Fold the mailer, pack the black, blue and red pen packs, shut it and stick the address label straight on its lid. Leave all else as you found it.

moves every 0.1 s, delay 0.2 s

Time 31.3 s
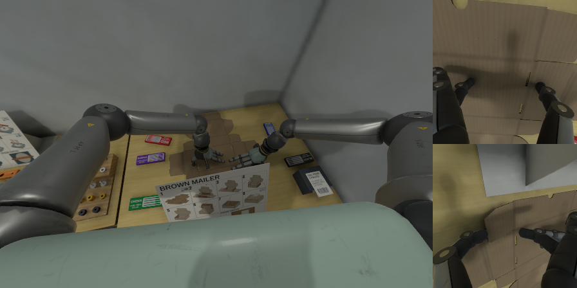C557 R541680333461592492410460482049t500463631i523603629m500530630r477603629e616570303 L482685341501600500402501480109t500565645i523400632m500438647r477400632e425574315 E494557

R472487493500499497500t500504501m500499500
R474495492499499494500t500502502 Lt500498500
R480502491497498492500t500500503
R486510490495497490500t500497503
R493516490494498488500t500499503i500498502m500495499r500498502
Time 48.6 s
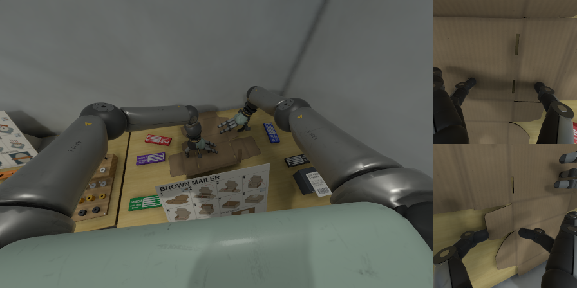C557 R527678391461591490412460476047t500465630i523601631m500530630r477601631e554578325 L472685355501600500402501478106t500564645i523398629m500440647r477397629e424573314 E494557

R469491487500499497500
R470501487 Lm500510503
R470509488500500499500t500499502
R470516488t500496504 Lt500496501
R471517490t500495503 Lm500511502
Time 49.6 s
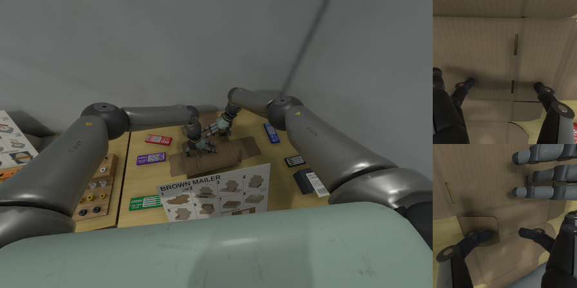C557 R504679384465593490410463475042t500470629i523601630m500530630r477601630e549577326 L473685355501600500402501478106t500563645i523398629m500439647r477397629e426573314 E494557

R532481498502500492500t500499499 Lt500498501m500508502
R533482497502500491500t500501499 Lt500498501
R527485498502500492500 Lt500498501m500507502
R512492498 Lt500499501m500506502
hold
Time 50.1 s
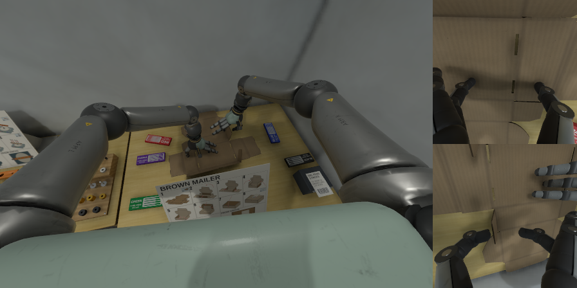C557 R520668384478597494406477474044t500468629i523601630m500530630r477601630e565566328 L472685355501600500402501478106t500563645i523398629m500439647r477397629e425573314 E494557

Lm500505502
R499500500500500499500
Lt500500501
Lm500504501
R501502497501498498500 L494503496t500499500m500501500
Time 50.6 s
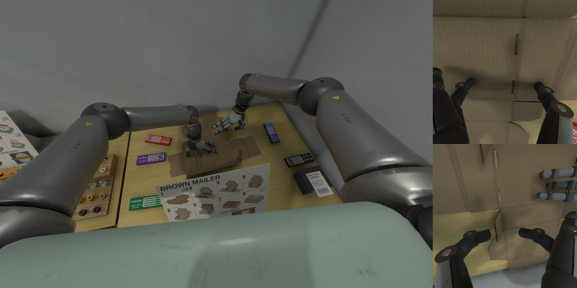C557 R522667384480598495406479474044t500468629i523601630m500530630r477601630e568565328 L472685355501600500402501478106t500563645i523398629m500439647r477397629e425573314 E494557

R503506491503494493500 L489487496499498501500t500494500i500501501m500508501r500502502e489489500
R505508486504492489500 L487471495500496499500t500486501i500505504m500522502r500506505e481479502
R505509482505491487500 L488461493501496497500t500475500i500506505m500537498r500506505e471476498
R504515483505491488500 L488464488500498495500t500476499i500506505m500533496r500506505
R503527486504493491500 L489472485500499491500t500509498i500496497m500486498r500496497
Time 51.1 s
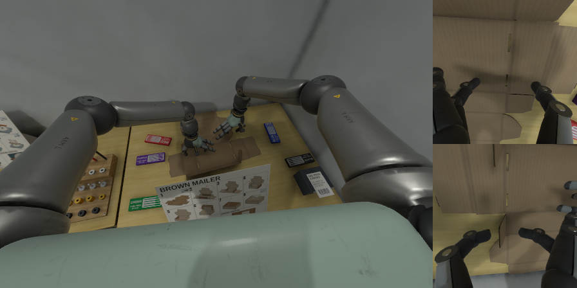C557 R524670379492600497407492465044t500468629i523601630m500530630r477601630e568563327 L469677353501600500403501475084t500555646i523400631m500453649r477400632e420568313 E494557

R501535491502496495500 L490476483501500488500t500511498m500477500
R500537496 L490478482501500487500
R499531499e480520496 L490479481500501487500t500500499m500495499r500498498
R500527498 L490479480500501487500
R499518498501500500500 L492480480501501487500t500495500m500503500
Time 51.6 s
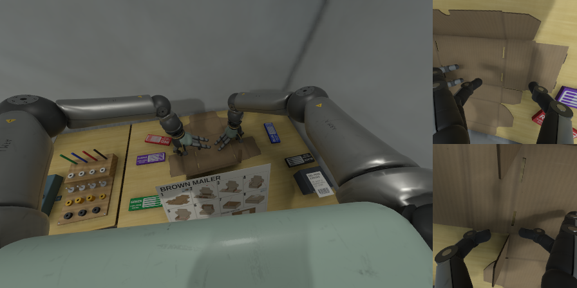C557 R526686375504600501410504457044t500468629i523601630m500530630r477601630e563570327 L464662345520598502406520474085t500553645i523398630m500450647r477398630e397561306 E494557

R501512497i500499501r500499501 L494484480501500487500t500495500m500504500r500499499
Rm500501503 L497489481501500488500t500489500i500502502m500514500r500501500
Ri500499501 L500494481500501489500t500499500i500500499m500502500r500498498
Rt500500502m500501504 L503499479500501489500t500499500m500502497
L506503478501501490500t500500499m500501495e484507479
